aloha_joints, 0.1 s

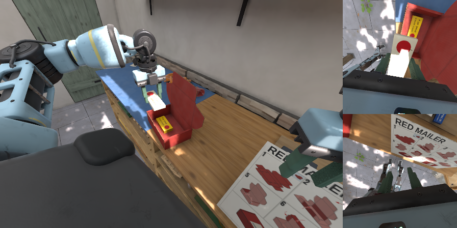R joints 118 18 -66 108 -77 112 -112, 390 -44 347, 0 1 -100, 42 -91 -1, 40. L joints 146 74 -114 106 -76 93 -80, 439 423 268, 0 -7 -100, 94 -34 2, 49. Torso joints 437. Base. Head 43 41. Camera 159 58 576, 55 51 -66, 68 -73 0
[2.540, 1.297, -1.985, 1.845, -1.333, 1.623, -1.388, 0.45, 2.052, 0.313, -1.145, 1.881, -1.347, 1.960, -1.948, 0.37, 0.437, 0.000, 0.000, 0.000, 0.749, 0.722]

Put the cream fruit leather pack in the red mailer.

[2.438, 1.242, -2.005, 1.710, -1.362, 1.529, -1.476, 0.37, 2.052, 0.313, -1.145, 1.880, -1.347, 1.960, -1.950, 0.37, 0.437, 0.000, 0.000, 0.000, 0.749, 0.722]
